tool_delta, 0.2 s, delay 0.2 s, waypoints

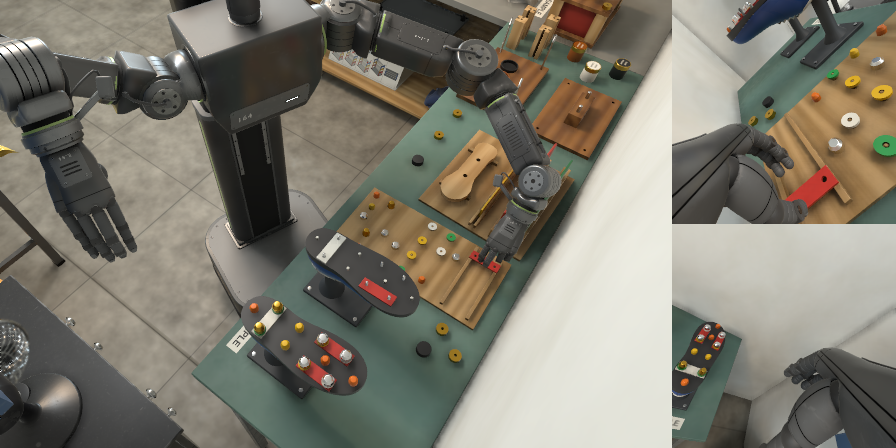R -284 538 362, 0 100 0, 52 0 -85, 81, tips 13 -10 103, 18 89 104, 3 90 105, -11 90 102, -24 88 86. L 366 957 560, 0 100 0, 59 0 81, 32, tips 13 -17 104, 20 -62 105, 6 -62 105, -8 -34 56, -18 -33 50. Base. Camera 1015, 1 83 55, 100 -2 0

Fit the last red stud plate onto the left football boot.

R500500500500500500500 L500500526500500500499t500499500i500500500m500500500r500500500l500500500 B500500500
